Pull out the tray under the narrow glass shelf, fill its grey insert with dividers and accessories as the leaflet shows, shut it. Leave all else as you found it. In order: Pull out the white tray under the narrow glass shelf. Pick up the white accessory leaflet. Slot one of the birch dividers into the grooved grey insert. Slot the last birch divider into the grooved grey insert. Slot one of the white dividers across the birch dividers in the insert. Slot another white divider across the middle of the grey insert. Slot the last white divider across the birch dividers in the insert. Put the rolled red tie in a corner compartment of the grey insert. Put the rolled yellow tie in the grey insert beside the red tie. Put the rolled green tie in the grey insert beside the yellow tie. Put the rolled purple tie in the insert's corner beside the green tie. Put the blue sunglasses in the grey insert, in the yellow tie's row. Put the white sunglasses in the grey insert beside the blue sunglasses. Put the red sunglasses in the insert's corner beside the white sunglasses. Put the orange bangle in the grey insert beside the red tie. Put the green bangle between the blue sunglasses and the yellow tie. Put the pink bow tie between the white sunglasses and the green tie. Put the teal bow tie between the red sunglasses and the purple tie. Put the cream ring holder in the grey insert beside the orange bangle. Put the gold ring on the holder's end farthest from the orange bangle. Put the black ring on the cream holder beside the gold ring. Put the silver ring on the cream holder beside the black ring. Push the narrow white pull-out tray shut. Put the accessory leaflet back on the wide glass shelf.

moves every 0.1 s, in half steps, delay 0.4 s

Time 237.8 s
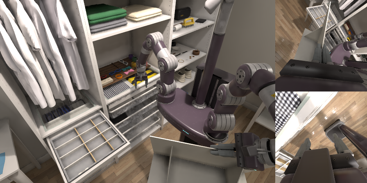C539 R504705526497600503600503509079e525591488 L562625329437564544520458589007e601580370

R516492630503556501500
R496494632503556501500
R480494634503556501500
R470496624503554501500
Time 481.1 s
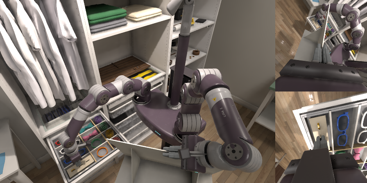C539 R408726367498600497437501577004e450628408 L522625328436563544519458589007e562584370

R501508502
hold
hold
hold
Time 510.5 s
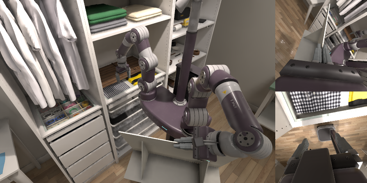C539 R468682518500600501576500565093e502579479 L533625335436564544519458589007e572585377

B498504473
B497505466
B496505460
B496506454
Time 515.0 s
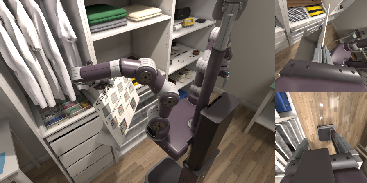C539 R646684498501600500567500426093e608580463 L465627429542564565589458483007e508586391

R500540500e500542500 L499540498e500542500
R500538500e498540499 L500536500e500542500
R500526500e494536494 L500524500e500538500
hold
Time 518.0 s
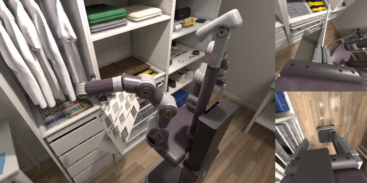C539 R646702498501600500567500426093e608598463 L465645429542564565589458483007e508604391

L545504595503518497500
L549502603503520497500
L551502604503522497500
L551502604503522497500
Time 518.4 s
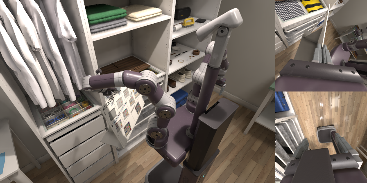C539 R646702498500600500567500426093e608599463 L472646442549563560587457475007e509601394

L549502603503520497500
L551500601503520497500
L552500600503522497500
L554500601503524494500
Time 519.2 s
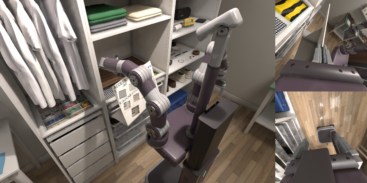C539 R646702498501600500567500426093e607599463 L494648488568562540572455447007e500607417

L537496561501516496500
L521496536
L507496510503502497500
hold
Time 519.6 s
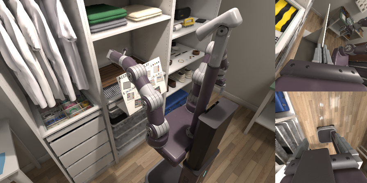C539 R646702499501600500567500426093e607599463 L504649505574561529562455436007e497613431

hold
hold
hold
hold
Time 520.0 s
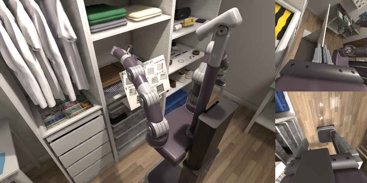C539 R646702499501600500567500426093e607599463 L509649514577560524557454432007e496620440

B507500500
B518500500
B530500500
B541500500
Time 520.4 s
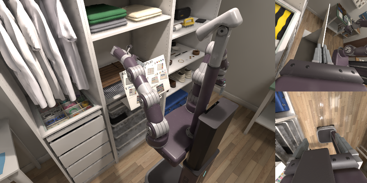C539 R646702499501600500567500426093e607599463 L509649514577560523557454431007e496620441

B551501500
B558501501
B562500501
B563500500
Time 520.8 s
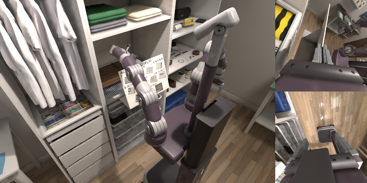C539 R642702503500600501567500426093e603599468 L505648518576560524557455431007e491620446

B561500500
B556500500
B549501501
B540501501
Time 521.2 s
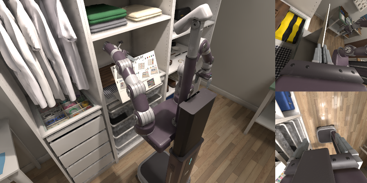C539 R625702522501600500567500426093e587599487 L488649537577560524557454432007e476620464

B528500500
L503496492 B515500500
hold
R504498493
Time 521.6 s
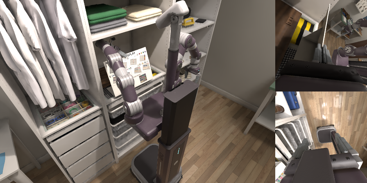C539 R608702543501600500567500426093e569599508 L470649558577560524557454432007e457620485

hold
hold
hold
hold
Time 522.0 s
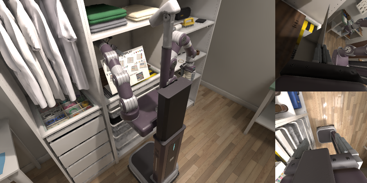C539 R604702547501600500567500426093e566599511 L467649562577560524557454432007e455619487

hold
hold
hold
hold
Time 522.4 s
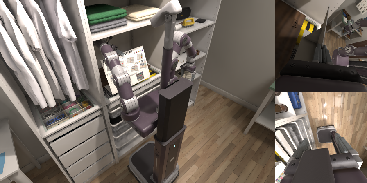C539 R604702547501600500567500426093e566599511 L467649562577560524557454432007e455620488

L500512500501502499500
L501524504501504499500
L503526503501506499500
L503520500
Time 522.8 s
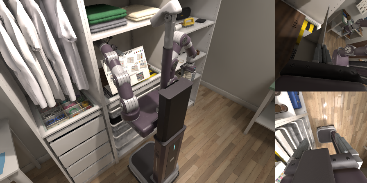C539 R604702546501600500567500426093e566599511 L467649562577560524557454432007e455620488

L501518499
L500514497
hold
L499502496
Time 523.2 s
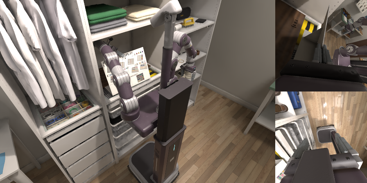C539 R604702547501600500567500426093e566599511 L467653563577559522555455429007e454622490

hold
hold
L499504496501500499533
hold
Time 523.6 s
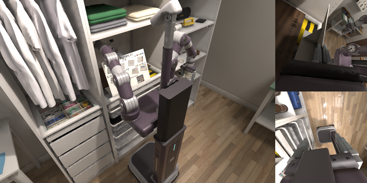C539 R604702547501600500567500426093e566599511 L468656563577559522555455429007e454623490

hold
L500498497500500500500
L497486500500500503500
L490464507503502509500
L486450511505502511500
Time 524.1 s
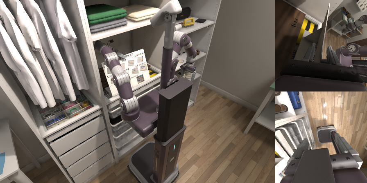C539 R604702546501600500567500426093e566599511 L468657563578559522554455429040e454623490

L486448514505502511500
L490458510503502509500
hold
L500494497
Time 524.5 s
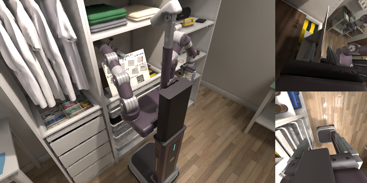C539 R604702546501600500567500426093e566599511 L466651565575563522556459428040e454624492

L501498496501500499500
hold
hold
hold
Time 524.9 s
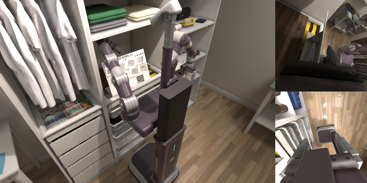C539 R604702547501600500567500426093e566599511 L464646566572566522557462427040e452627495

L499498496
hold
L500496494
hold
L499498496
hold
B499500500
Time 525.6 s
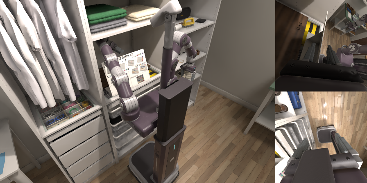C539 R604702547501600500567500426093e566599511 L464646566572565523557462427040e452626495

B492500500
B478500499
B463500499
B451500498
B444500498
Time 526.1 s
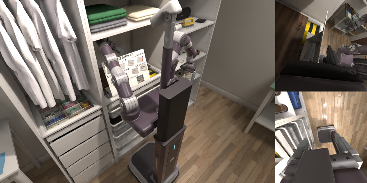C539 R604702547501600500567500426093e566599511 L464646566572565523557462427040e452626494

B443501498
B447501498
B456500498
B469500499
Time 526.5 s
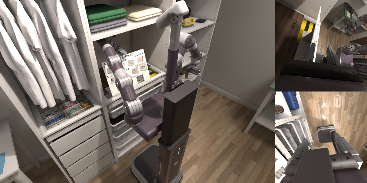C539 R614702535501600500567500426093e576599500 L474645556573565522556462426040e462625483

B484500500
hold
hold
hold
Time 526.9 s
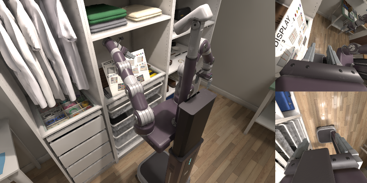C539 R630702515500600501567500425093e592599480 L491645536572565522556463426040e478626465

hold
hold
hold
hold
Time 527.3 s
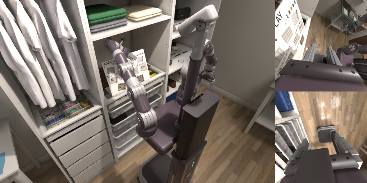C539 R631702515501600500567500425093e593599479 L491646535573565522556462426040e479627464

hold
hold
hold
hold
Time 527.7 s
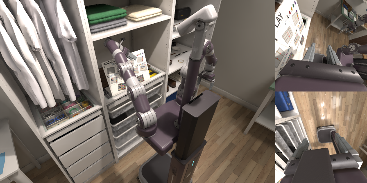C539 R632702514500600500567500425093e593599479 L492645535573565522556463426040e479626464

hold
hold
hold
hold
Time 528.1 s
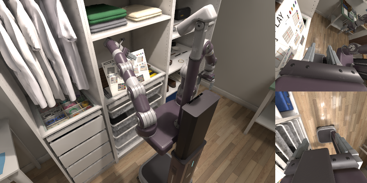C539 R631702515501600500567500425093e593599479 L491646535573565522556462426040e479626464

hold
hold
hold
hold
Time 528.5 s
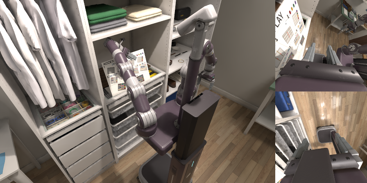C539 R631702515501600500567500425093e593599479 L491646535573565522556462426040e479626464

hold
hold
hold
hold
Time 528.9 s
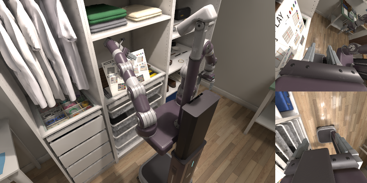C539 R631702515501600500567500425093e593599479 L491646535573565522556462426040e479626464

done
